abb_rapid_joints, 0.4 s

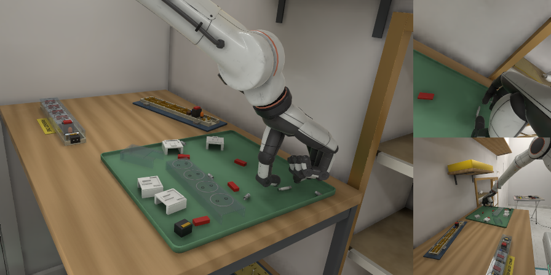R joints 34 34 87 24 32 -58, 691 -341 18, 0 0 -100, 99 -17 -1, 18, tips 24 39 155, 24 94 156, 9 62 105, -14 57 94, -30 55 84. Torso joints 404. Camera 207 -762 365, 51 77 -38, 85 -53 8
MoveAbsJ [34.5,34.4,87.4,24.4,32.3,-58.0], vmax, fine, tool0;
g_MoveTo 17.9;
Set_thumb [24.0,38.8,154.7];
Set_index [24.5,94.1,156.3];
Set_middle [9.2,62.0,105.0];
Set_ring [-13.9,56.9,93.6];
Set_little [-30.1,55.2,84.5];
Set_torso [403.9];

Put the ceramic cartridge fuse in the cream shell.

MoveAbsJ [34.4,35.9,87.8,26.6,30.7,-59.5], vmax, fine, tool0;
g_MoveTo 17.7;
Set_thumb [24.0,38.9,155.4];
Set_index [23.6,93.9,156.8];
Set_middle [9.2,62.0,105.1];
Set_ring [-13.9,56.2,93.5];
Set_little [-30.2,55.3,84.0];
